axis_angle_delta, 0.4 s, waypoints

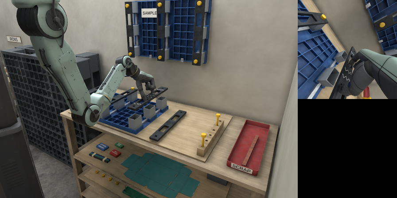R 593 165 968, 15 -36 -92, 93 38 0, 46, tips 19 12 149, 21 100 150, 8 54 76, -13 52 67. Base. Camera -45 -790 1447, 51 76 -40, 83 -56 -3

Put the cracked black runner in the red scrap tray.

position: -0.1 0.0 0.1; gripper: 3.1; thumb: 0.4 4.0 -0.8; index: 0.4 -3.9 -0.8; middle: 0.0 -0.1 0.0; ring: 0.0 0.0 0.0
base: 2.8 0.0 0.0
